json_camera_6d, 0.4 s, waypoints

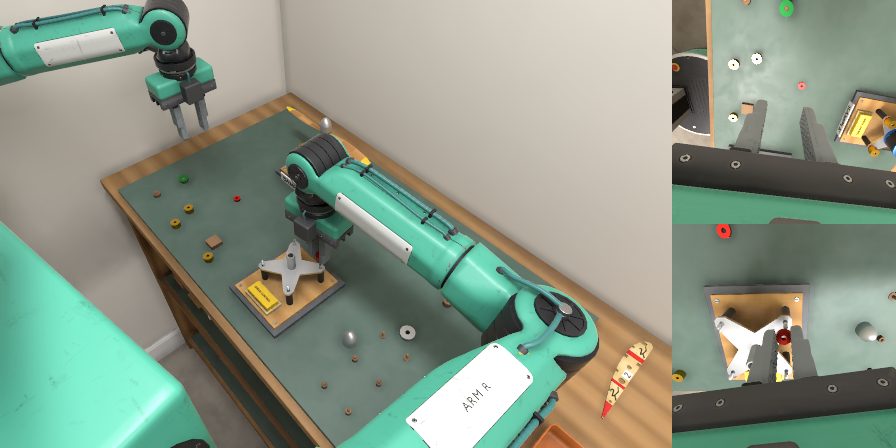R -30 52 836, -1 67 74, 78 47 -41, 15. L -280 -190 910, -1 67 74, 73 -50 46, 35. Base. Camera 769, 1 -67 -74
{"right": {"position": [-0.030, 0.052, 0.836], "rotation": [0.626, -0.570, 0.533, 0.780, 0.469, -0.414], "gripper": 0.015}, "left": {"position": [-0.280, -0.190, 0.910], "rotation": [-0.681, -0.550, 0.484, 0.733, -0.498, 0.464], "gripper": 0.035}, "base": [0.000, 0.000, 0.000]}

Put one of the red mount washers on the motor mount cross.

{"right": {"position": [-0.029, 0.052, 0.835], "rotation": [0.625, -0.570, 0.533, 0.780, 0.469, -0.414], "gripper": 0.000}, "left": {"position": [-0.279, -0.189, 0.909], "rotation": [-0.681, -0.550, 0.483, 0.732, -0.498, 0.464], "gripper": 0.035}, "base": [0.000, 0.000, 0.000]}
